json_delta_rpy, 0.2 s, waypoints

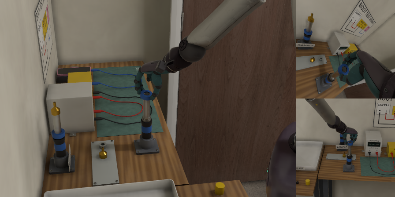R 582 -162 215, 18 -3 -98, 96 -21 18, 32, tips 16 22 124, 24 69 125, 6 70 125, -10 43 56, -22 42 51. Camera 114 806 779, 38 -79 -48, -90 -44 1

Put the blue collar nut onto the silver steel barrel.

{"arm": {"position": {"x": 1.5, "y": -1.3, "z": -1.3}, "rotation": {"roll": 0.7, "pitch": 4.3, "yaw": 0.0}, "grip": 0.19, "thumb": {"thumb_x": 0.8, "thumb_y": 18.1, "thumb_z": -4.1}, "index": {"index_x": -1.3, "index_y": -8.7, "index_z": -2.0}, "middle": {"middle_x": -0.1, "middle_y": -8.7, "middle_z": -2.9}, "ring": {"ring_x": -0.6, "ring_y": -1.4, "ring_z": 1.3}, "little": {"little_x": 0.4, "little_y": 0.0, "little_z": 0.1}}}
